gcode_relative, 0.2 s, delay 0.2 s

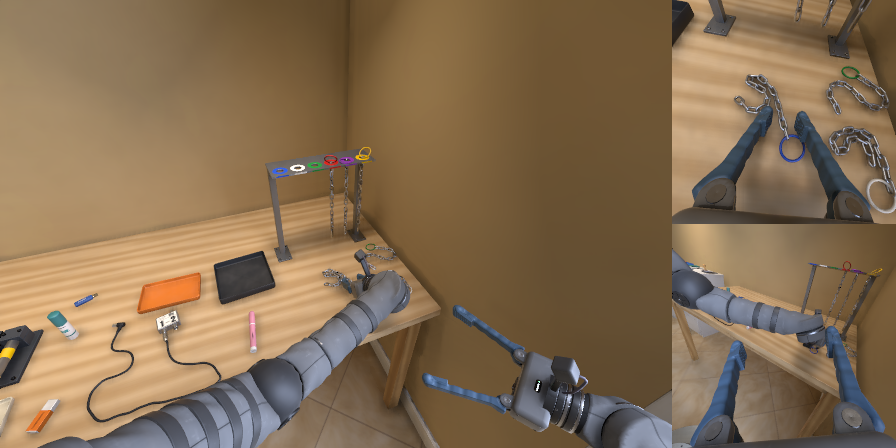R 430 -121 219, 45 88 -12, 86 -39 33, 124. L 731 87 20, 65 42 -64, 54 -84 0, 36. Camera 105 17 703, 79 16 -59, 20 -98 0

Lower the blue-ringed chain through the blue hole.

T1 G91 G1 X0.0 Y-0.1 Z0.0
T2 G91 G1 X-0.6 Y0.2 Z-0.1 A-0.1 B0.2 C0.0 S25.7
